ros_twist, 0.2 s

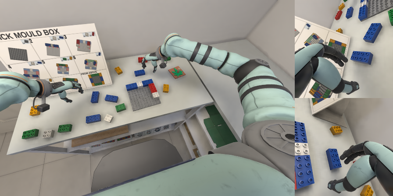R 557 -164 80, -1 2 -100, 74 67 1, 50, tips 13 8 104, 20 70 105, 5 70 105. L 464 220 87, 0 0 -100, -70 71 0, 46, tips 13 -10 104, 20 -69 105, 6 -69 106. Base. Head -15 53. Camera 140 -20 529, 46 -16 -87, -26 -96 4

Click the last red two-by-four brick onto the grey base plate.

right_twist: {linear: {x: 0.131, y: 0.000, z: 0.002}, angular: {x: -0.02, y: 0.00, z: -0.73}}
right_gripper: {position: 0.050}
right_thumb: {thumb_x: 0.000, thumb_y: 0.000, thumb_z: 0.000}
right_index: {index_x: 0.000, index_y: 0.000, index_z: 0.000}
right_middle: {middle_x: 0.000, middle_y: 0.000, middle_z: 0.000}
left_twist: {linear: {x: 0.000, y: 0.000, z: 0.000}, angular: {x: 0.00, y: 0.00, z: 0.00}}
left_gripper: {position: 0.047}
left_thumb: {thumb_x: 0.000, thumb_y: 0.000, thumb_z: 0.000}
left_index: {index_x: 0.000, index_y: 0.000, index_z: 0.000}
left_middle: {middle_x: 0.000, middle_y: 0.000, middle_z: 0.000}
cmd_vel: {linear: {x: 0.000, y: 0.000}, angular: {z: 0.00}}
head: {pan: 0.00, tilt: 0.00}
